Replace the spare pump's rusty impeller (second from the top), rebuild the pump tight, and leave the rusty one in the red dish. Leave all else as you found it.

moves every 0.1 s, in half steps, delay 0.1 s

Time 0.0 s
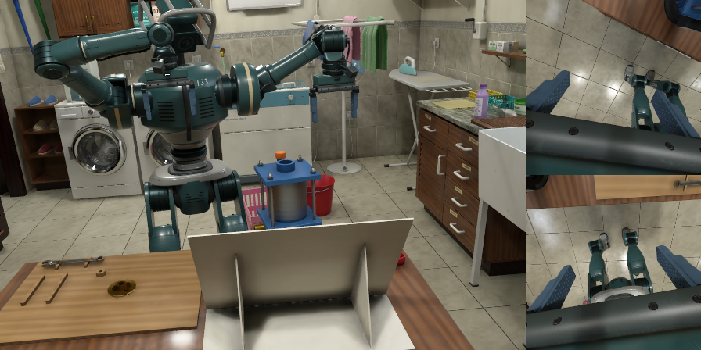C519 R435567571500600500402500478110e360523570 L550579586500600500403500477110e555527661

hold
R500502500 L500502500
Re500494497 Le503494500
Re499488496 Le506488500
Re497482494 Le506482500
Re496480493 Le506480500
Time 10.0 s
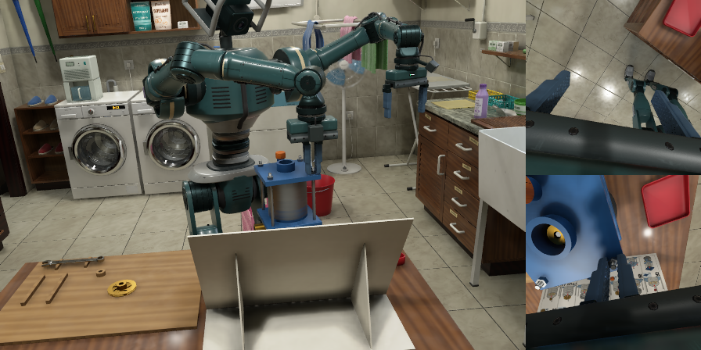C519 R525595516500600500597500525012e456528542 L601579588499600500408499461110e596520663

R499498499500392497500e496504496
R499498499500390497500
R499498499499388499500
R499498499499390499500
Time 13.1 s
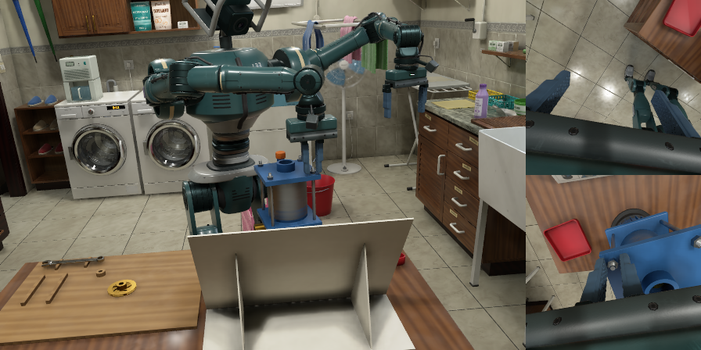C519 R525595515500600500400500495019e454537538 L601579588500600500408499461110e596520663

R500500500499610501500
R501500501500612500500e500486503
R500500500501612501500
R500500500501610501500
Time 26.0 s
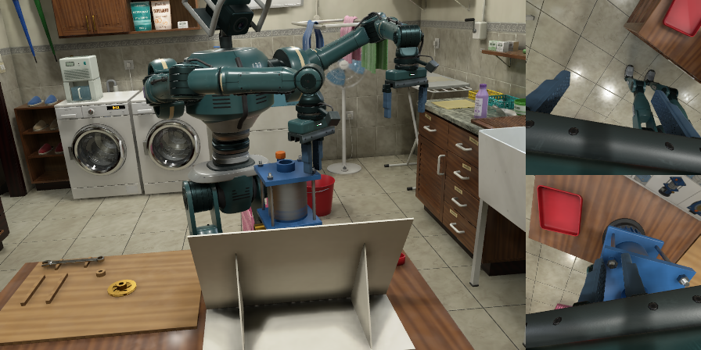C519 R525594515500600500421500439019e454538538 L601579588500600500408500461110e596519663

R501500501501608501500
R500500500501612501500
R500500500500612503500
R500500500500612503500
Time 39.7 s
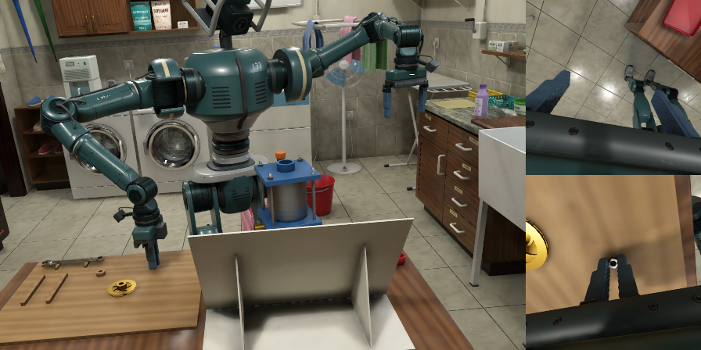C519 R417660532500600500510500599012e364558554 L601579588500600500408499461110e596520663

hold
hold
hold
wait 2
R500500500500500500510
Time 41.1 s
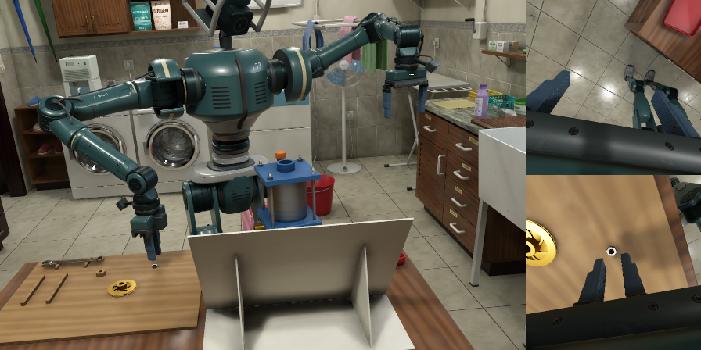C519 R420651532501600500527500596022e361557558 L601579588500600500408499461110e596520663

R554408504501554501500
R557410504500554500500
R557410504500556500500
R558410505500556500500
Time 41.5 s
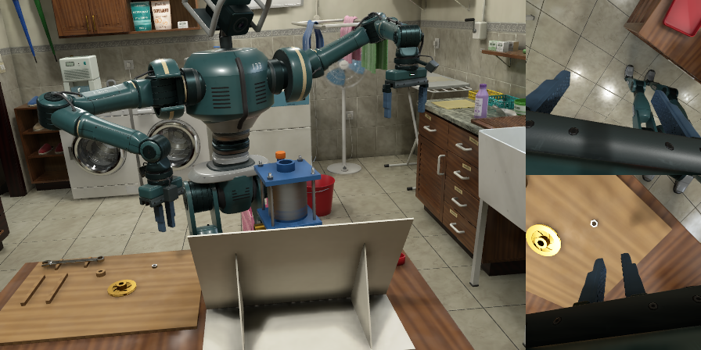C519 R431631533500600499563500577022e362554556 L601579588500600500408500461110e596520663

R559410504500554500500e537470464
R558410502501554499500e540466464
R557410504501554499500e544464465
R557410504501556501500e549462464
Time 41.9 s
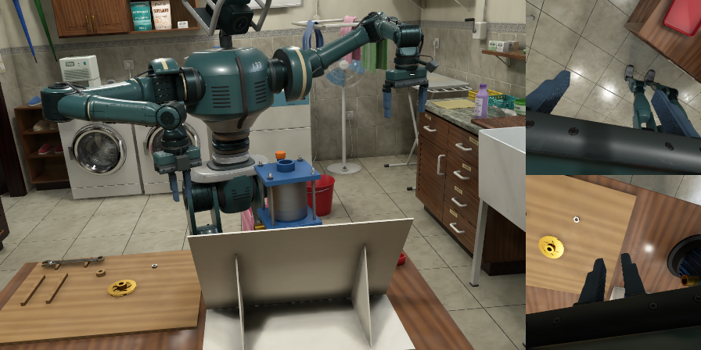C519 R444611533501600499589500545022e369548549 L601579588500600500408500461110e596519663

R557410504501556501500e552458467
R561414505501556499500e553454471
R566418505501558499500e563448473
R575432506500558500500e573444474
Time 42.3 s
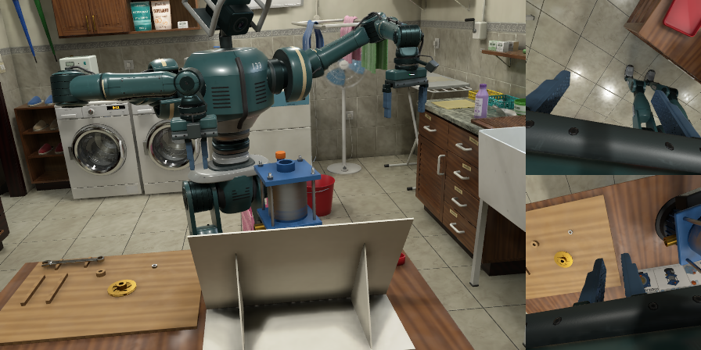C519 R457592534500600500600500504022e381539542 L601579588500600500408500461110e596519663

R589448506500562500500
R600468506500562500500
R605490505500558500500
R599504505501552499500
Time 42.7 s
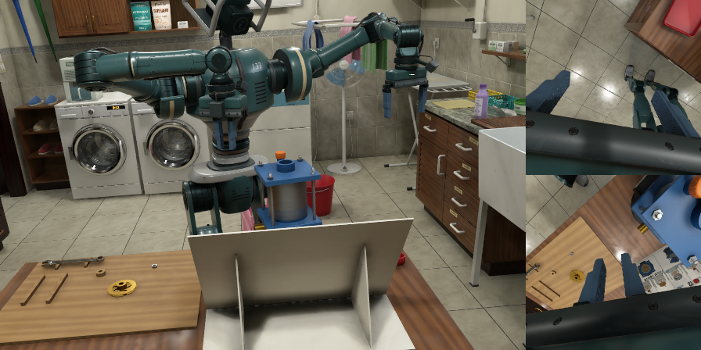C519 R477582535499600500591501460022e399528536 L601579588500600500408500461110e596520663

R582508504501544499500
R559510504499536499500
R535514502499528499500
R514520500499520499500
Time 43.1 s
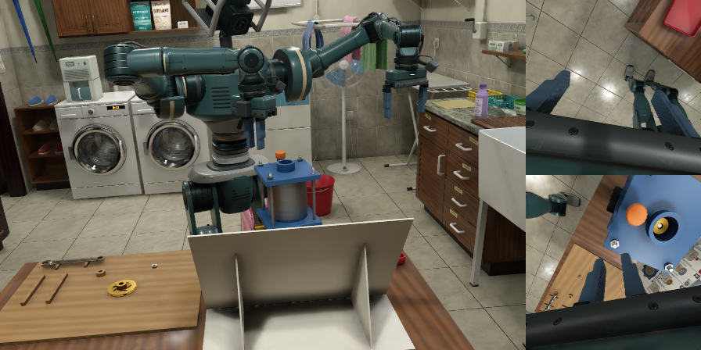C519 R493584536499600500575500433022e418526534 L601579588500600500408500461110e596520663

R504530499501514499500
R500528500501508499500
hold
hold
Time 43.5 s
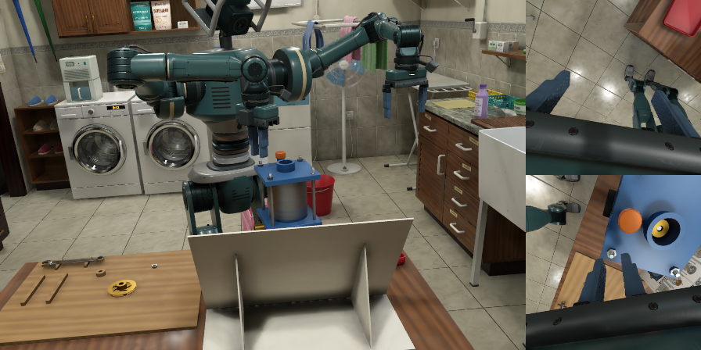C519 R494589536500600500568500427022e419528533 L601579588500600500408500461110e596520663

hold
R500512500500502500496
R500524503
R500530503
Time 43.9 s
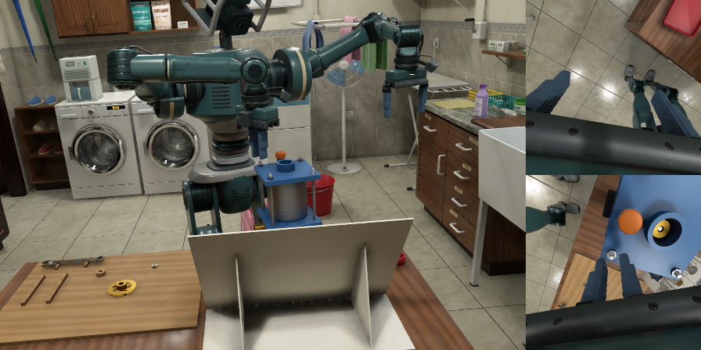C519 R494590536500600500567500426018e419528533 L601579588500600500408499461110e596520663

R499526501
R499514501
hold
hold
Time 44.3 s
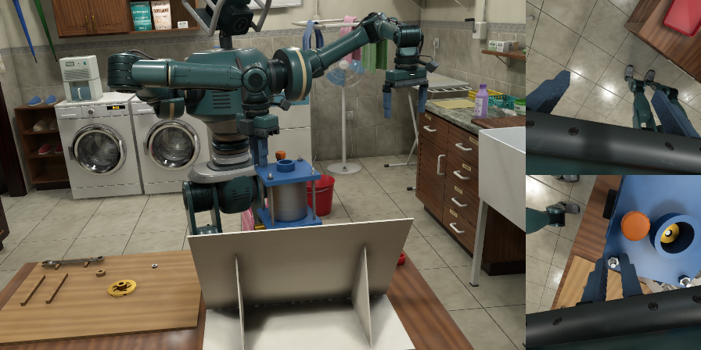C519 R494595536500600500567500426018e420530532 L601579588500600500408499461110e596520663

R500500500500502500482
hold
hold
hold
R500500500500496500500
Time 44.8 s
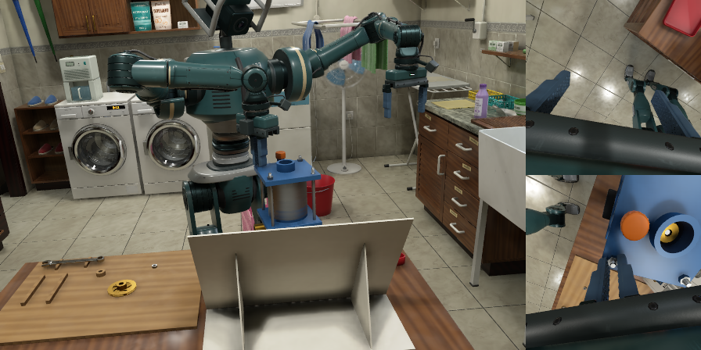C519 R494595536500600500567500426012e419530532 L601579588500600500408499461110e596520663

R500500500500476500500e501496501
R500500500500450500500
R500500500500424500500
R500500500499406499500
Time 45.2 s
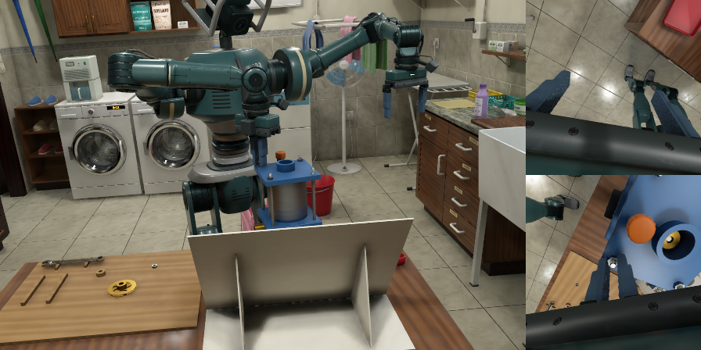C519 R494595536500600500579500439012e420530532 L601579588500600500408499461110e596520663

R500500500499400499500
R499500501500396500500
R499500501500398500500
R497500500500398500500e499506499
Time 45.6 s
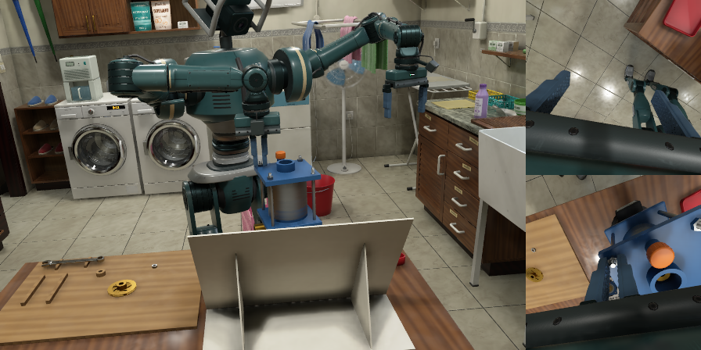C519 R494595536500600500600500509012e419534531 L601579588499600500408499461110e596520663

R497500500500398500500
R497500500499396499500
R494500500499398499500
R494500500499398501500
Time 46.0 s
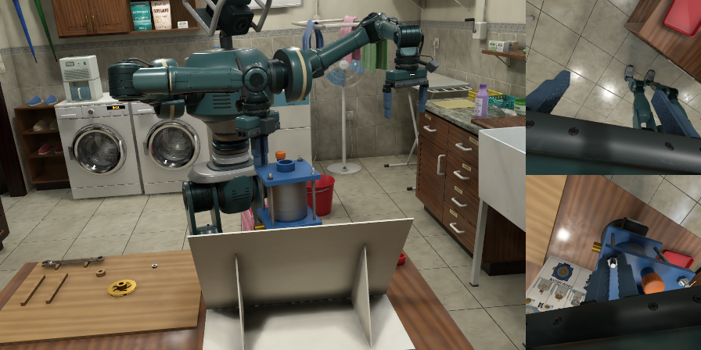C519 R494595536501600500565500576012e419536531 L601579588499600500408499461110e596520663

R494500500499396501500
R494500497499398501500
R494500497499398501500e499506499
R494498497499396501500
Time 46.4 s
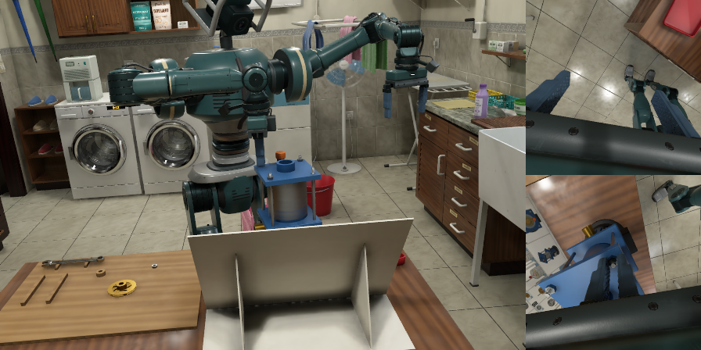C519 R495595537501600500494500600012e419539530 L601579588499600500408499461110e596520663

R494498497499396501500
R493498496499398501500
R494498494499396501500e500502500
R494498494497398500500
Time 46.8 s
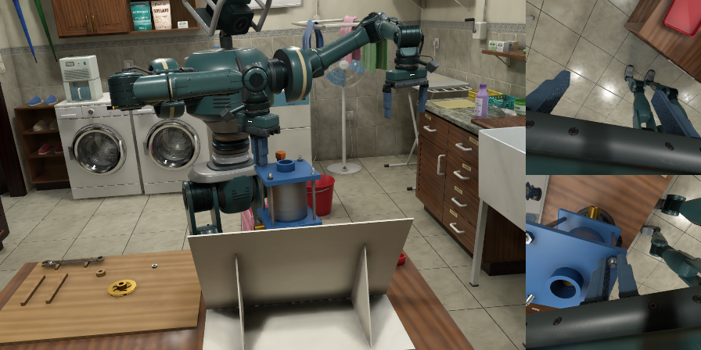C519 R494595537501600501425500566012e419541530 L601579588499600500408499461110e596519663

R494498494497398500500
R496498493497398500500
R496498493497396500500
R496498493497398500500
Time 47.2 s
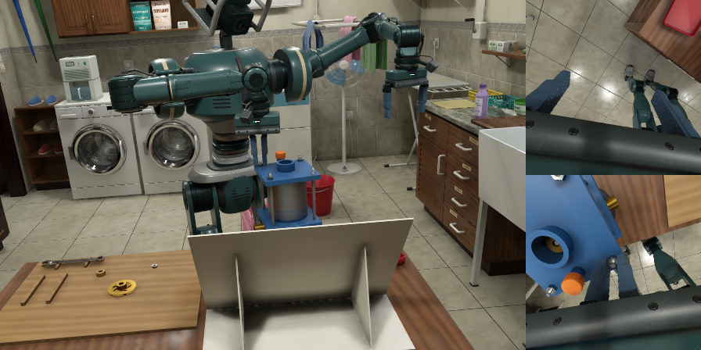C519 R494595537500600501400500495012e419542530 L601579588499600500408499461110e596520663

R497498494497398500500e500500500
R499498493497398500500
R499498493497398500500
R499498493497406500500
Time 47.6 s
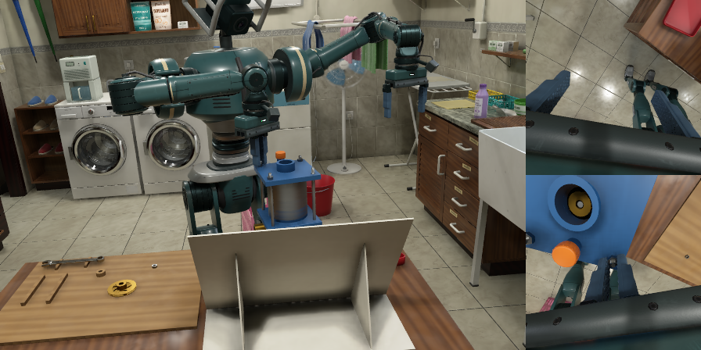C519 R494595537500600501433500426012e420544530 L601579588500600500408499461110e596519663

R500498494499442499500
R500500494499480499500
hold
hold
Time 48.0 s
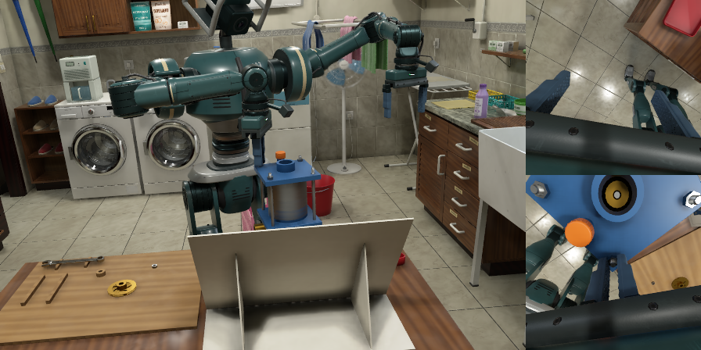C519 R494595537500600501472501404012e420545529 L601579588500600500408499461110e596519663

R500500500500500500500
hold
hold
hold
R500500497497526500510
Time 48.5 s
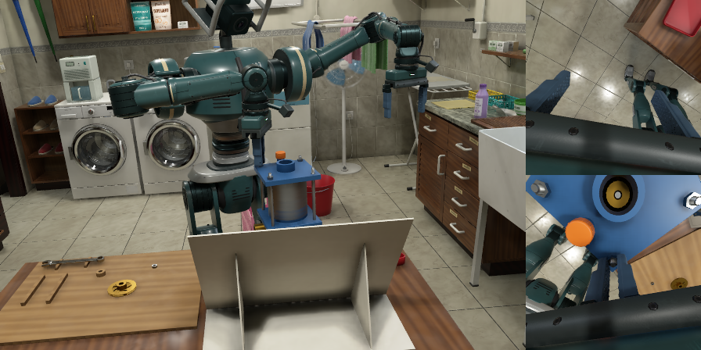C519 R494595537500600501473501404012e420545529 L601579588500600500408499461110e596519663

R500500494497554500507
R500500497500580500500
R500500500501600499500
R500500500500610500500
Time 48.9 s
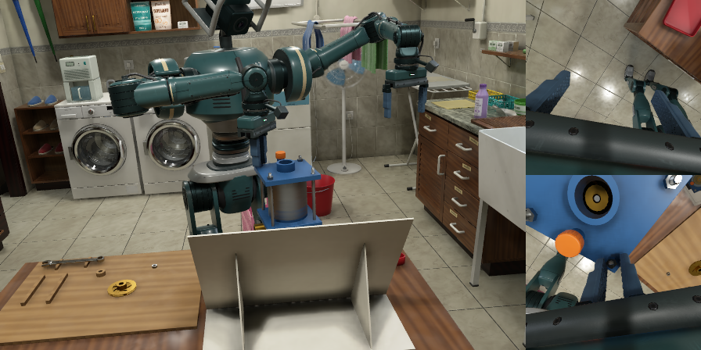C519 R494595536500600500441500419019e420545529 L601579588500600500408499461110e596519663

R500500500500612500500
R501498499500612500500e499488501
R500498500500612500500
R500500500501610499500
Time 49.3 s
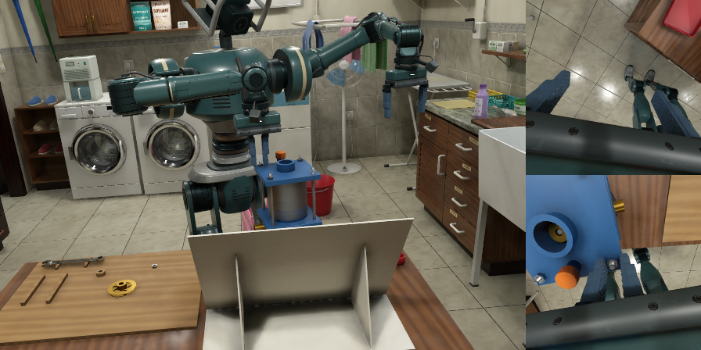C519 R494595536500600500400500490019e419543530 L601579588500600500408499461110e596520663

R500502500501610499500
R500500500500612500500
R500498500500612500500e499488501
R500500500500610500500
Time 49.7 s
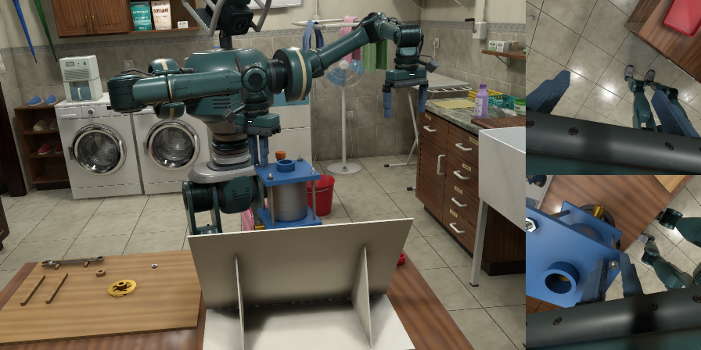C519 R494595536500600500426500567019e419542530 L601579588500600500408500461110e596520663

R500500500500612500500
R501500501501610499500e500484503
R500500500501610499500
R500500500500612500500
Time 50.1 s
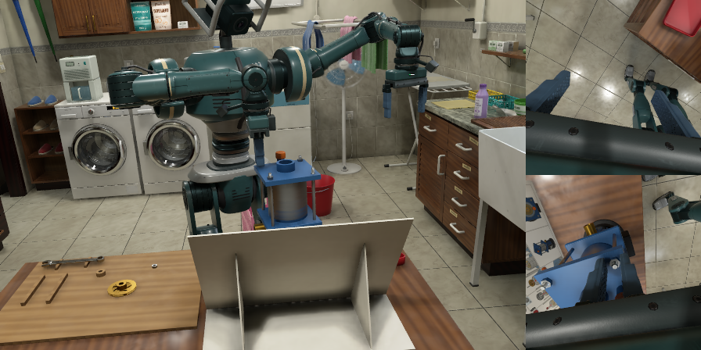C519 R494595536500600500499500600019e419539530 L601579588500600500408500461110e596519663

R500500500500612500500
R500500500500612500500
R500500500500612500500
R499500501501610501500
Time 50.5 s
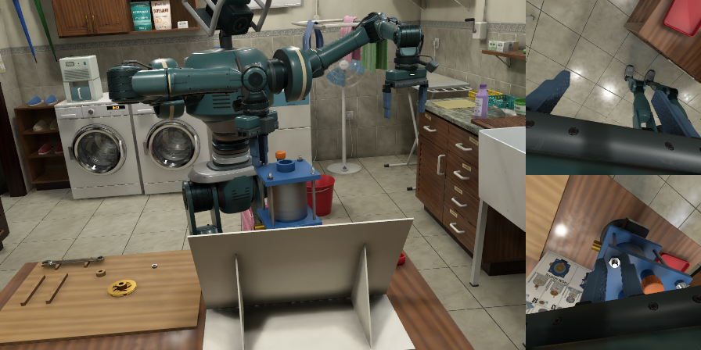C519 R494595536500600499575500567019e419537531 L601579588500600500408499461110e596519663

R500500500501610501500
R500500500500610500500e501482504
R500500500499610499500
R500500500500612500500
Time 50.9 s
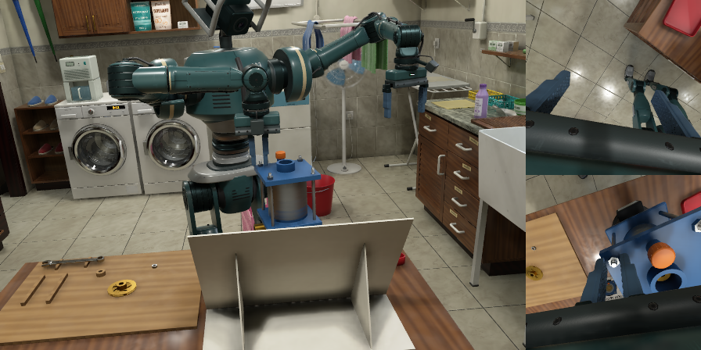C519 R494595536500600500600500490019e419534531 L601579588500600500408499461110e596520663

R500500500500604500500
R500500500500566500500
hold
hold
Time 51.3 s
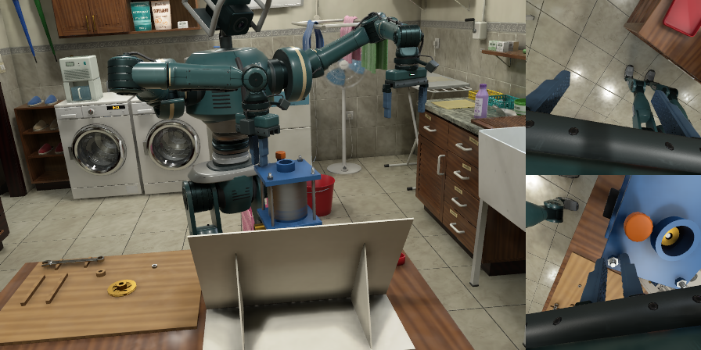C519 R494595536500600499570500429019e419532532 L601579588500600500408499461110e596520663

R500500500
R500500500500496500481
R500500500500476500500
R500500500500450500500
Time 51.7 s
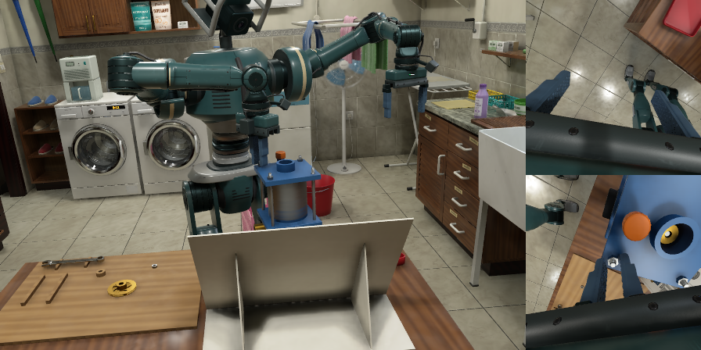C519 R494594536500600499570500428018e419532532 L601579588500600500408500461110e596520663

R500500500500426500500
R500500500500408500500
R500500500500398500500e497510497
R499500501500398500500
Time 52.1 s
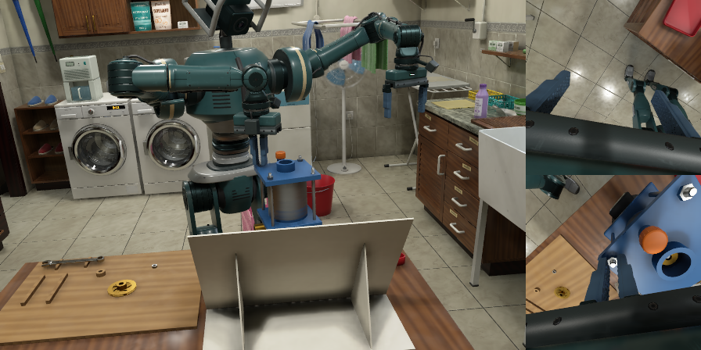C519 R494594536500600500596500473012e419534531 L601579588500600500408499461110e596520663

R497500500500396500500
R497500500500396500500
R497500500500398500500
R497500500499398501500e499506499
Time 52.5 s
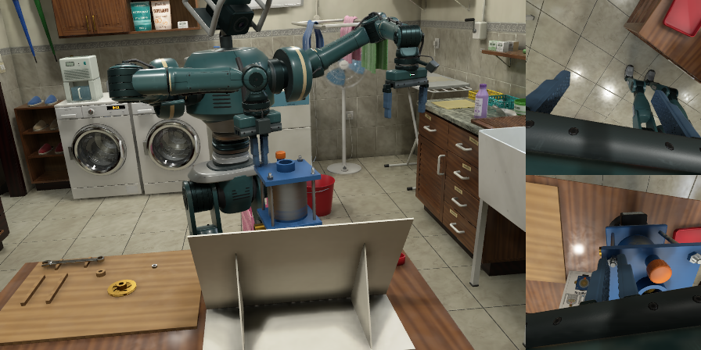C519 R494594536501600500588500548012e419537531 L601579588499600500408499461110e596519663

R496500499499398501500
R496500499499398501500
R496500499499398501500
R494500497500398500500
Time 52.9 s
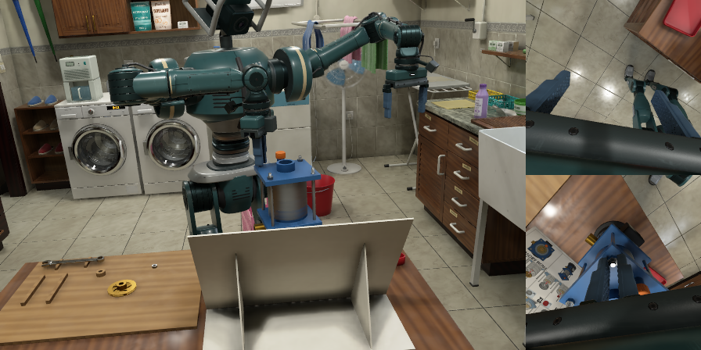C519 R494594537501600500529500596012e419539530 L601579588499600500408499461110e596519663

R494500497500398500500e497502500
R494500497499396501500
R494500497499396501500
R494500494499396501500
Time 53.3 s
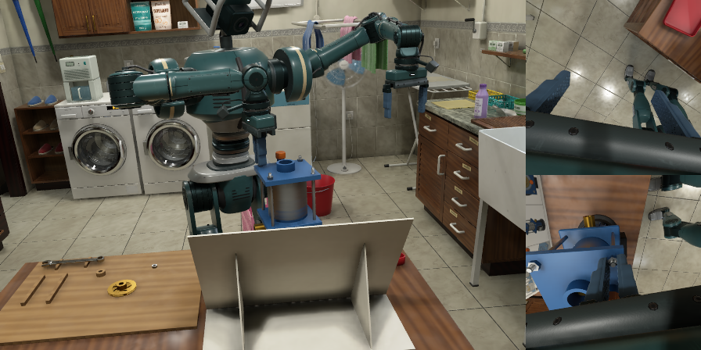C519 R494594537501600501455500589012e419540530 L601579588499600500408499461110e596519663

R494500494497398500500
R494500494497398500500
R494500494499398501500
R496500493499396501500
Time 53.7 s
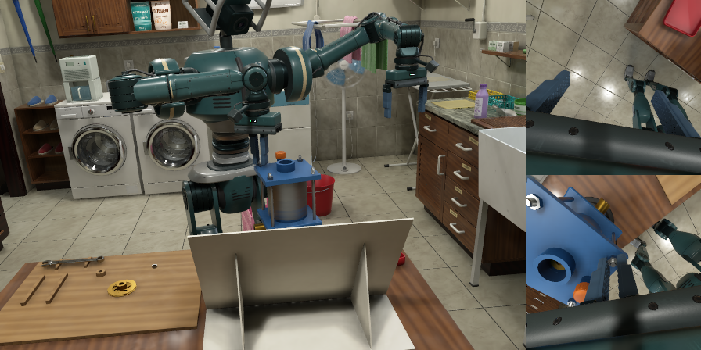C519 R494594537500600501405500532012e419543530 L601579588499600500408499461110e596519663

R496500493497398500500e500500500
R497500494497400500500e500500500
R497500494497398500500
R497500494497398500500
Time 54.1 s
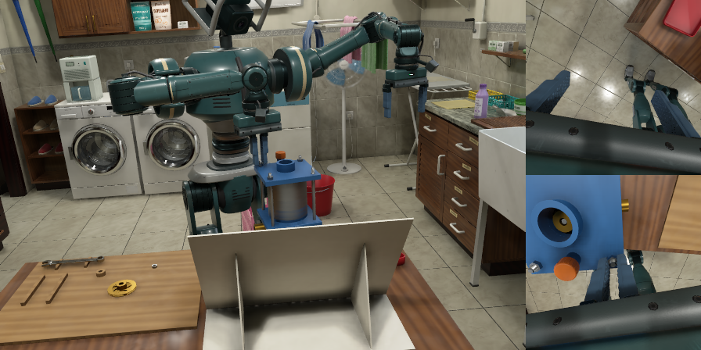C519 R494594537500600501410500457012e419544530 L601579588500600500408499461110e596519663

R499500493497398500500
R499500493499404501500
R500500494499440501500
hold
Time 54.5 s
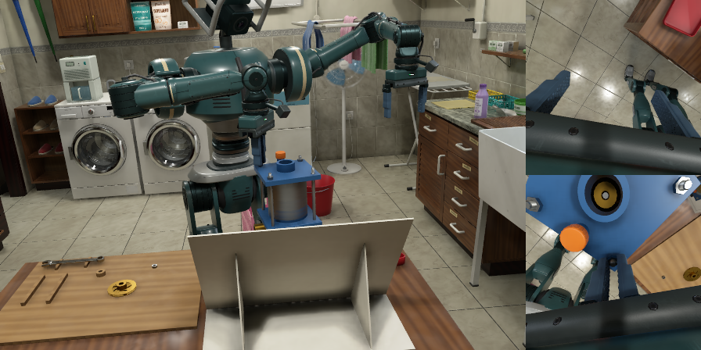C519 R494594537500600501464501407012e420546529 L601579588500600500408499461110e596519663

R499500496499498499500
hold
hold
R500500494499526501510
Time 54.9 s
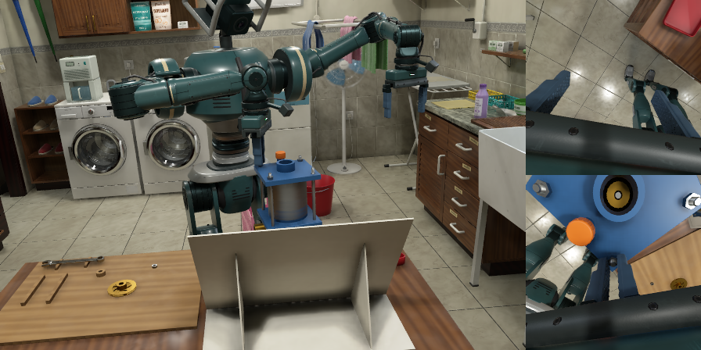C519 R494594537500600501474501404012e420546529 L601579588500600500408499461110e596519663

R500500494499554501507e501486501
R500500497500580500500
R500500500500600500500
R500500500500612500500
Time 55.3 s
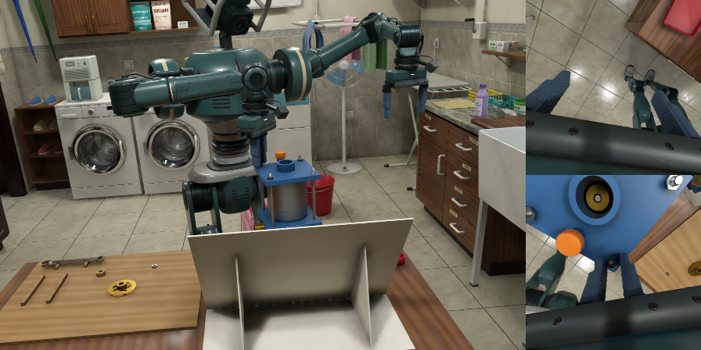C519 R494594536499600501442500419019e420544529 L601579588499600500408499461110e596520663

R501500499500612500500
R500500500500610500500
R500500500500612500500
R500500500500612500500
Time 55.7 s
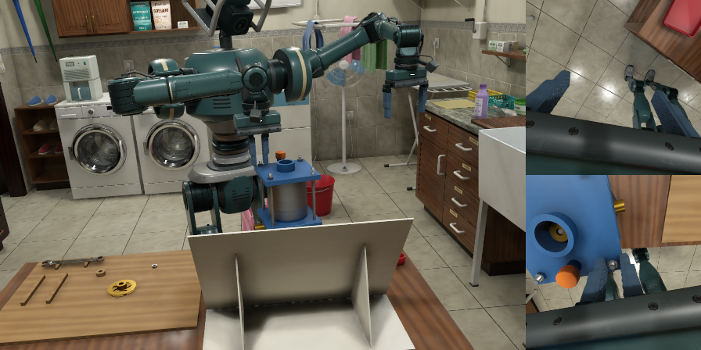C519 R494594536500600501401500488019e419543530 L601579588500600500408499461110e596520663

R500500500500612500500e499486501
R500500500500612500500
R500500500500612500500
R500500500500610500500
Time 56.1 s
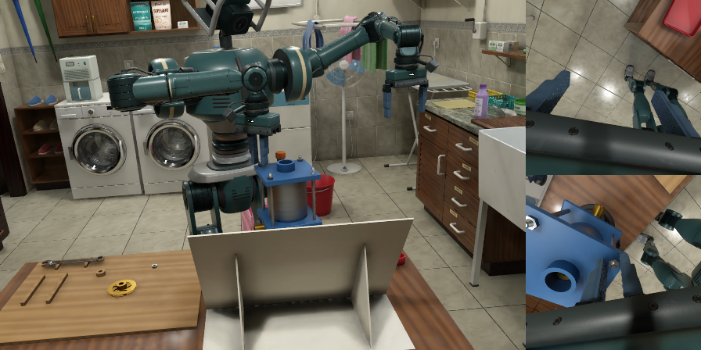C519 R494594536500600500425500566019e419541530 L601579588500600500408500461110e596519663

R500500500500610500500
R500500500500610500500
R500500500500612500500e500486503
R501500501500610500500
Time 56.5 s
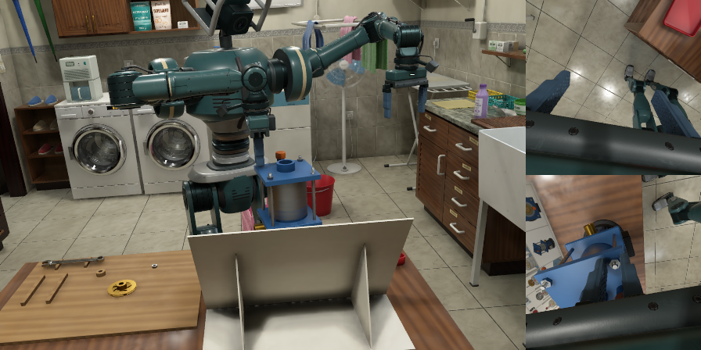C519 R494594536500600500499500600019e419540530 L601579588500600500408500461110e596519663

R500500500500612500500
R500500500500612500500
R500500500500612500500
R500500500500610500500
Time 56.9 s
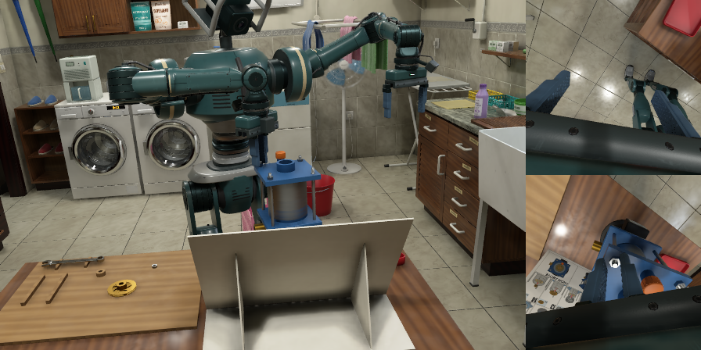C519 R494594536500600500574500568019e419537531 L601579588500600500408499461110e596520663

R500500500500610500500e500484503
R500500500500610500500
R501498501500612500500
R499500501500612500500
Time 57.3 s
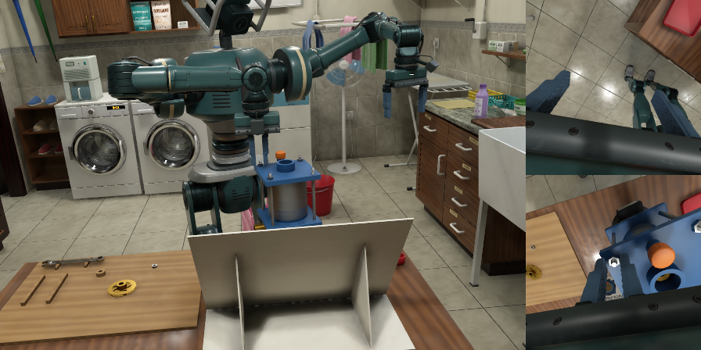C519 R494594536500600500600500491019e419534531 L601579588500600500408500461110e596519663

R500500500500604500500
R500500500500564500500
R500500500500522500500
hold
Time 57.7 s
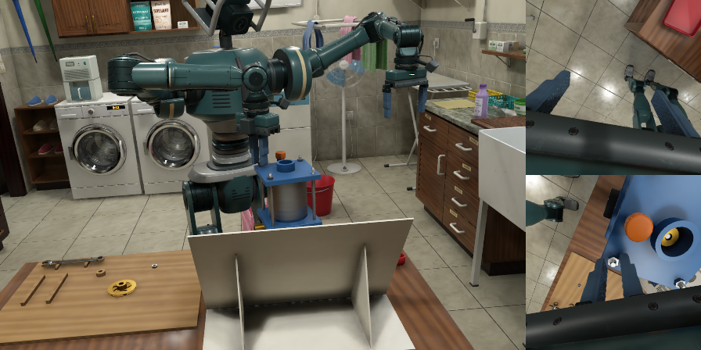C519 R494594536500600500571500430019e420532532 L601579588500600500408500461110e596519663

hold
R500500500500476500481e501496501
R500500500500448500500
R500500500500424500500
